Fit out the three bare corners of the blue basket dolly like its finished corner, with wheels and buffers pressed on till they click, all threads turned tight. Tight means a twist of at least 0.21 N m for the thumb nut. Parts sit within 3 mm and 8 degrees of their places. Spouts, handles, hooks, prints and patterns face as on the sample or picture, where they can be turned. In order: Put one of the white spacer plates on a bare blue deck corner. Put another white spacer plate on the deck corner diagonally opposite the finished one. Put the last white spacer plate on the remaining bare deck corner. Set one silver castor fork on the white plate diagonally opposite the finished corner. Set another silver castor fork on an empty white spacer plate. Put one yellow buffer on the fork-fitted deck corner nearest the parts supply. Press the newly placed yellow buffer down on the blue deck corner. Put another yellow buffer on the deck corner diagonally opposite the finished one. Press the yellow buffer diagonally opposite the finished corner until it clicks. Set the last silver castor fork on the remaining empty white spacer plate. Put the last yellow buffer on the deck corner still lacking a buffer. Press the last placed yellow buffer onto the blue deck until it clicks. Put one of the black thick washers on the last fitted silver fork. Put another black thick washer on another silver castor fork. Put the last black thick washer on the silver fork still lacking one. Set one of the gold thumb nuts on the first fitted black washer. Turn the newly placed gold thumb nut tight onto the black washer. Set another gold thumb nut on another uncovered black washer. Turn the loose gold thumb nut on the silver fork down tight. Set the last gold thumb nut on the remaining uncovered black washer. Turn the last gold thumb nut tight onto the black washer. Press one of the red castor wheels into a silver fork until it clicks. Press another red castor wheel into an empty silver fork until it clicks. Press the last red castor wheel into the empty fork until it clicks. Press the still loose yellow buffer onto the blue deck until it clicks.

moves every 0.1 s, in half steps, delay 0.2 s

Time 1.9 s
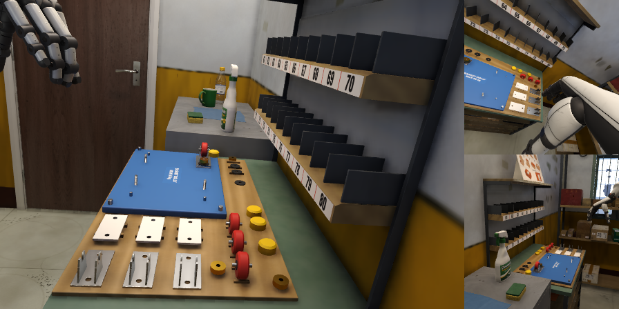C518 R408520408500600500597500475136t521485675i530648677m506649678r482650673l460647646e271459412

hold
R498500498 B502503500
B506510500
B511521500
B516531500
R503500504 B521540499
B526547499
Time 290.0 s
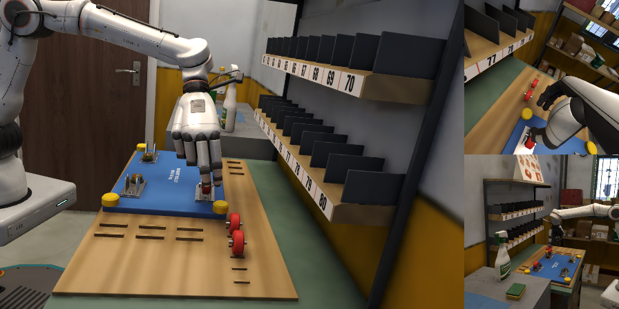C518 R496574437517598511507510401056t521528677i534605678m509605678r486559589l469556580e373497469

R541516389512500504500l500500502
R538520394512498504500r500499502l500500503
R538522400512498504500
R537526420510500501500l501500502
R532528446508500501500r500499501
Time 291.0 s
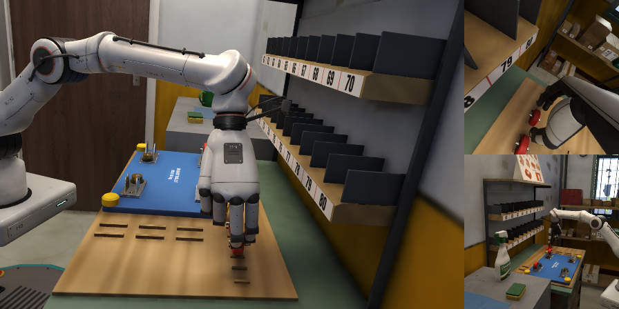C518 R513585399509595530507530405056t521527677i534605678m509605678r486557594l470556585e402519447

hold
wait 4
R498498502
hold
hold
hold
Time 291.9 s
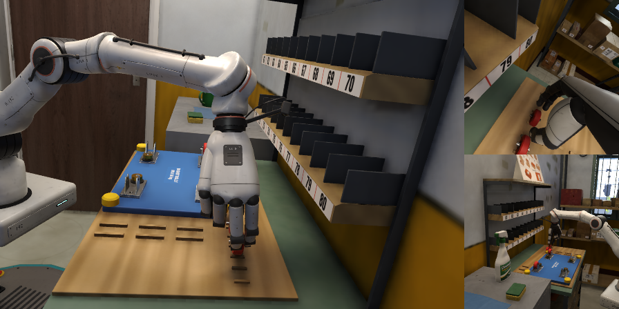C518 R513586399509595530507530405056t521527677i534605678m509605678r486557594l470556585e402519447

R500510500500498500500
R500522500500496500500
R498534502500496500500
R498534502500496500500
R498524500
R498514498
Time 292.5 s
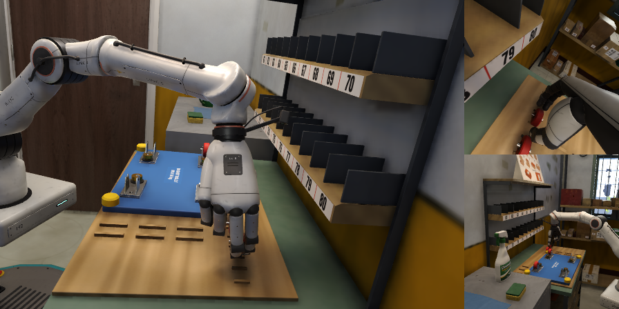C518 R513591399508595531509530405056t521527677i534605678m509605678r486557594l470556585e402519447

R498506500
hold
hold
hold
Rt500505500i500494500m500495500
hold
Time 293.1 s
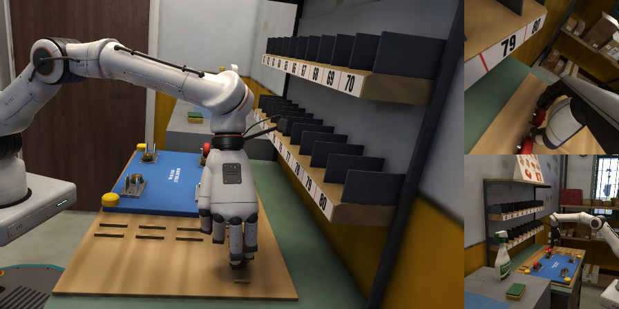C518 R513595399508595531510530405056t521527677i534605678m509605678r486557594l470556585e402519447

Rt500505500i500494500m500495500
Rt500504500i500494500m500494500
Rt500499500i500494500m500499500
Rt500501500i500498500m500499500
Rt501517496i499493498m499493497r500500498l500500498
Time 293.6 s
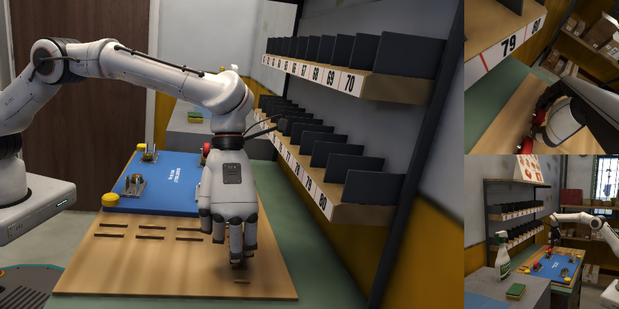C518 R513595399508595531510530405045t521532677i534597679m509599679r486557594l470556585e402519447

Rt503535490i498486495m499484494r500500496l501500496
Rt504545484i497479493m499479491r500500496
Rt504543486r500500496l501501496
R498492500t504542486i497479494m500478492r500500496l501501496
R496478499r500501496
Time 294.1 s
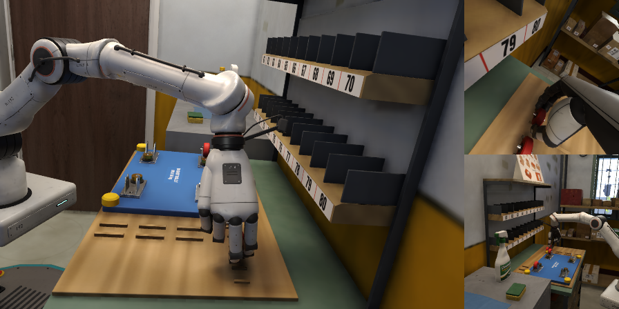C518 R513595399508595531510530405040t522535676i534595678m508598677r486557590l470556581e402519447

R481464504498500500500t504543485r500501496l500501497
R458456511r500501496l500501497
R434458525496502499500
R415464545494502499500r499501496l500501497
R407472562494502499500
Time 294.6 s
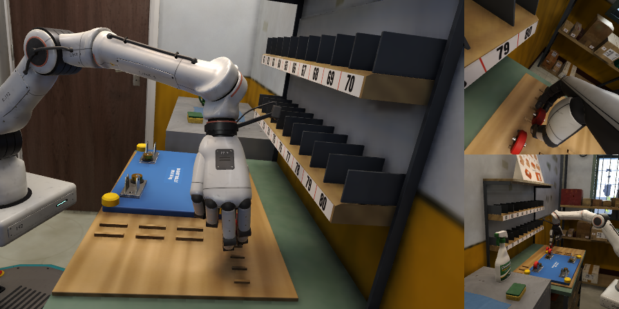C518 R505586401508595529509528404040t521535676i535595678m509598678r486558583l470558575e394511450

R402478571494502501500
R399482577494500501500r500502499l500501499
R396482581496500501500
R399482579496500503500
R401482577496500503500r499502499
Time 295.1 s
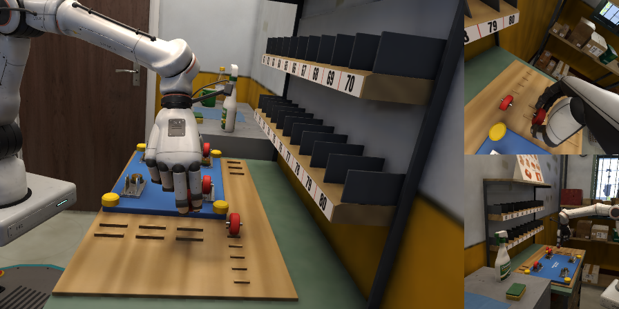C518 R480580420511597523509522403040t521535676i535595678m509598678r486560580l469559573e365494463

R399484579496502503500
R399488575496502503500
R406494568496500503500
R420500556496500503500
R442506539
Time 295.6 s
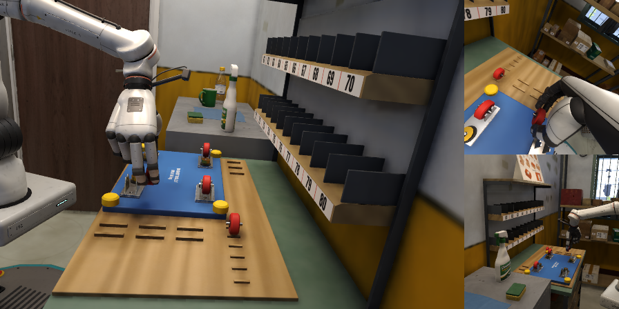C518 R456577439511598517507516402040t521535676i535595678m509598678r485561579l469560573e342490469

R465512521
R483516510
R493514505
R500508502
R500500500
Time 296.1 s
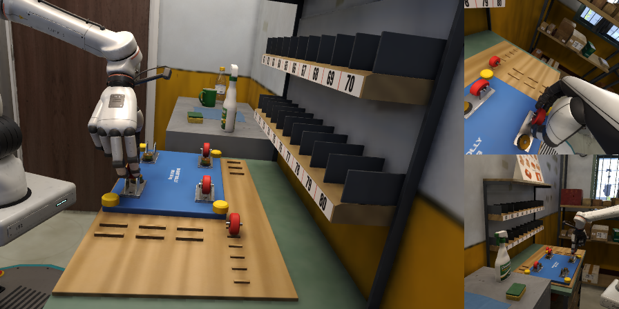C518 R445579446511598515507515401040t521535676i535594678m509597678r485561579l469560573e328491469

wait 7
R500500498
hold
hold
hold
R498508498498500500500
R498518498498502500500
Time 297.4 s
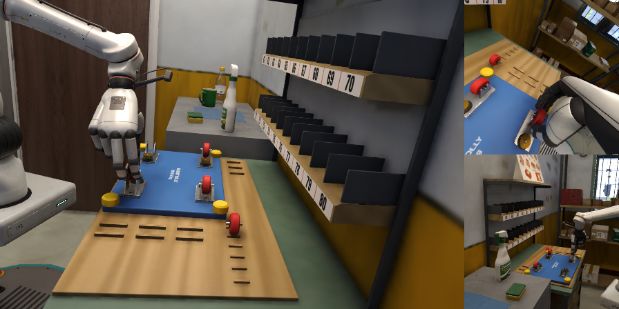C518 R445580446510598516507515401040t521535676i535594678m509597678r485561579l469560573e329491469

R498524498t505543485i496479493
R498522498
R498520500
R498520500
R500518500
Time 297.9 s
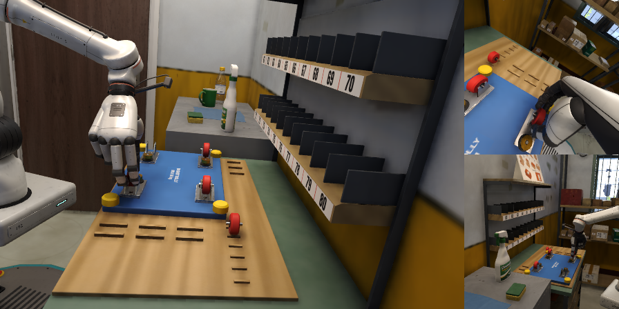C518 R445585446510598515506514401040t522535676i534594678m509597678r485561579l469560573e331491469

R500524500
R498530500
R498534500
hold
hold
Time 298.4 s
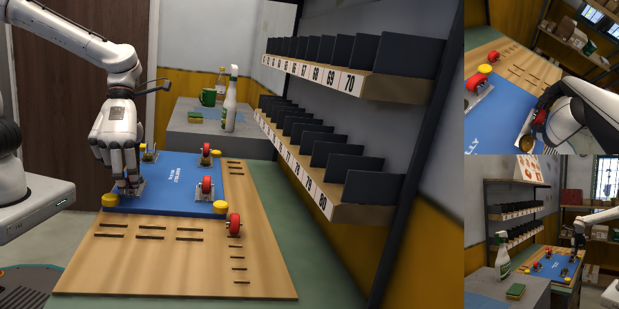C518 R445586446511598515506514401040t522534676i534593677m509596676r485561579l469560573e331491469

R498526502
R498518502
R498510502
R498504502
R498500502
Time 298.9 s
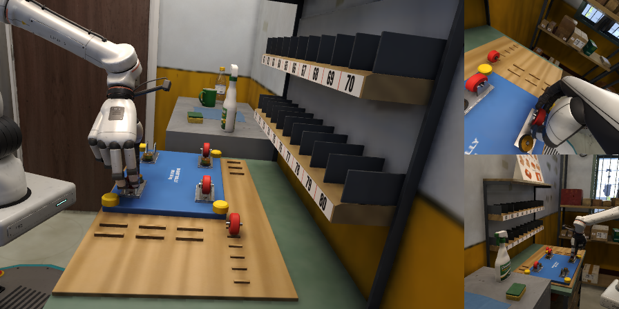C518 R445586446511598515506515401040t522534676i534593677m509596677r485561579l469560573e331491469

R500498500
R500498500
R498496500
hold
hold
R500498500t502523494i498489497m499489496
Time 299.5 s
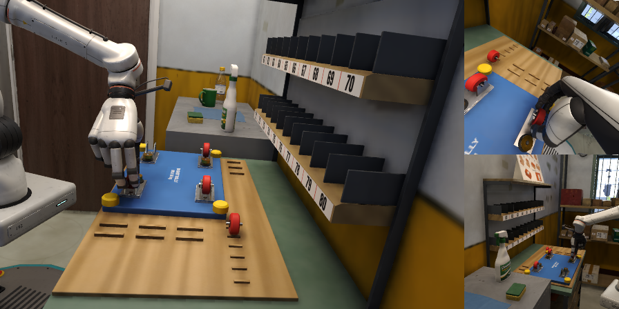C518 R445585446510598515506514401040t522534676i534594677m509597677r485561579l469560573e331491469

Rt500499500i500499500m500499500
Ri500501500m500501500
R496498499t500499500i500502500m501501500
R488496498t500499500i500502500m500502500
R478492497t500498500i500502500m500502500
R474490497t500493500i499507500m500507500r500498505l501497503
R480488497t500495500i498507500m500505500l500498504
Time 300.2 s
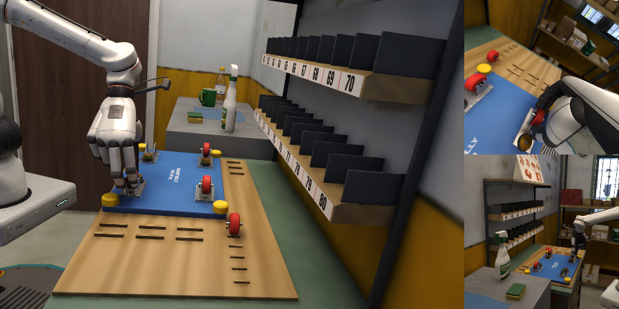C518 R444585446510598515506514401046t522531677i535599678m509599677r485561579l469560573e330491469

R508484497t500498500r500497509l501497508
R541480493498500502500i500502500r500499506l501499505
R575484486496500501500r500500505
R598488479496500499500i500499500r500500503l501500502
R609496470494500499500r500500503l501500502
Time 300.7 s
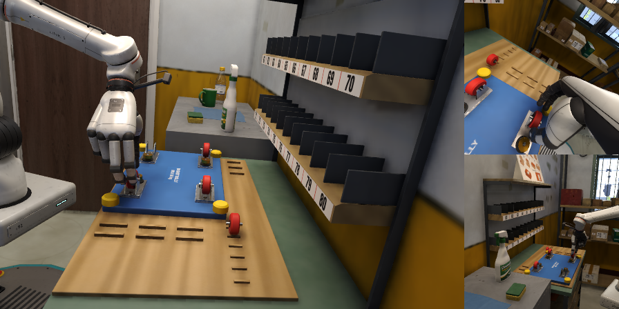C518 R446580444510599514506513401057t521527677i534606678m509605678r486558589l469556580e330491469

R608502460494498497500r500500503l500500502
R611508454492498497500r500499502l500500502
R607508452492498497500r500499502
R607508454493498495500l501500502
R607506452493498495500
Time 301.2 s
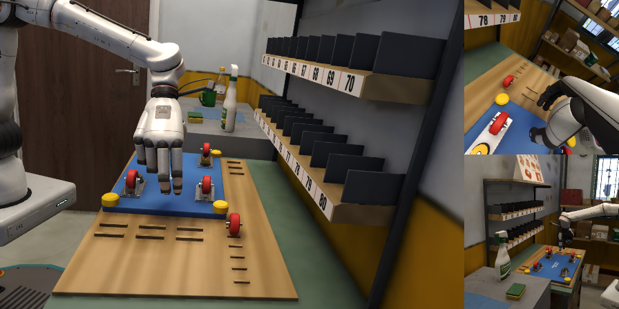C518 R479581433509599508507508401056t521527677i533605678m509605678r486557593l469556583e364493468

R603506453493498495500
R597506457493498495500
R584504463493498495500
R567504471
R539506481497500496500
